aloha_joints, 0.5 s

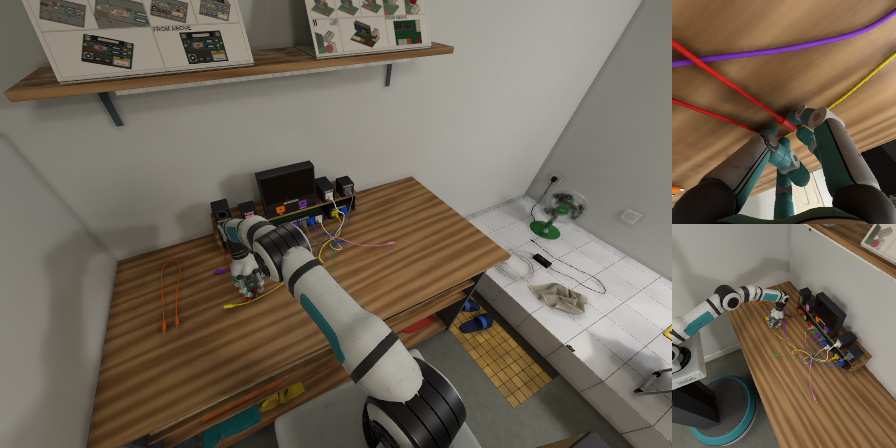R joints -18 72 52 5 75 -168, 648 213 20, -34 -2 -94, -94 -6 34, 35, tips 0 28 100, 19 -5 148, 14 20 147, -14 19 147, -18 -4 150. Torso joints 714. Base. Camera 20 155 865, 67 -30 -68, -41 -91 0
[-0.313, 1.258, 0.905, 0.085, 1.315, -2.929, 0.22, 0.000, 0.028, 0.100, 0.019, -0.005, 0.148, 0.014, 0.020, 0.147, -0.014, 0.019, 0.147, -0.018, -0.004, 0.150, 0.714, 0.000, 0.000, 0.000]

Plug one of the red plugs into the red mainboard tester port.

[-0.316, 1.185, 1.022, 0.069, 1.183, -2.925, 0.22, 0.000, 0.028, 0.099, 0.021, -0.006, 0.148, 0.014, 0.020, 0.147, -0.015, 0.019, 0.147, -0.021, -0.007, 0.149, 0.714, 0.000, 0.000, 0.000]
